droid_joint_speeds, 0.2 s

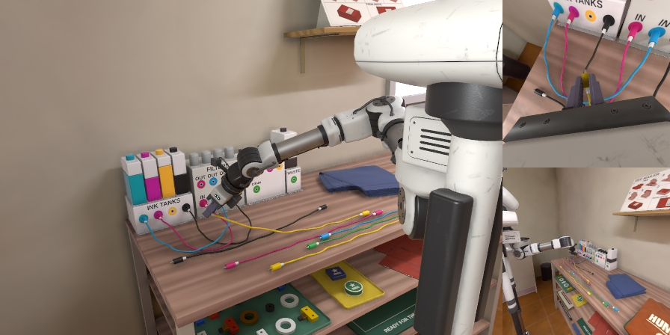R joints 41 105 -105 107 -111 38 47, 839 166 90, 55 37 -75, 57 -82 0, 13. Torso joints 619. Base. Camera -79 507 532, 84 -45 -31, -49 -87 -6

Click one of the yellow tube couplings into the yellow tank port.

[-0.48, -0.11, 0.02, -0.35, -0.44, 0.56, 0.94, 1.00, 0.000, 0.000, 0.000, 0.00]
